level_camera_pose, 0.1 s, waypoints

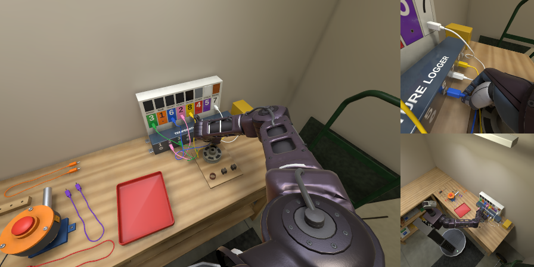R 52 602 557, -28 88 40, 94 15 31, 0, tips 10 35 103, 14 42 105, 6 36 55, -8 34 50, -17 33 45. Base. Head -37 46. Camera 638, 1 71 70, 100 -1 0
R513651389472588540594515531000t500500500i500500500m500500500r500500500l500500500 B500500500 E500500

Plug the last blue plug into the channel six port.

R513650389472588539594516532000t504512495i502487494m500501498r500501498l500501498
